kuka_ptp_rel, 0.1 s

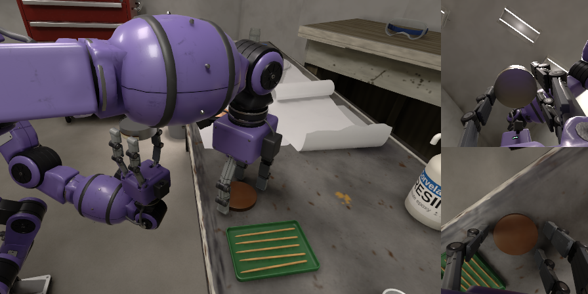R joints 135 61 -97 61 -73 84 -108, 778 -224 800, 0 0 -100, 71 71 0, 90. L joints 70 -14 7 54 163 -98 23, 587 -91 861, 0 0 100, -70 -71 0, 69. Torso joints 207. Camera 657 -597 1169, 17 81 -56, 98 -17 5

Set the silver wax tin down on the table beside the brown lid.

R: PTP_REL {A1 0.89, A2 0.10, A3 0.27, A4 -0.09, A5 0.08, A6 1.09, A7 0.08}
L: PTP_REL {A1 -0.08, A2 -0.02, A3 -0.02, A4 0.16, A5 -0.01, A6 0.06, A7 0.04}
L: GRIP(57.0)
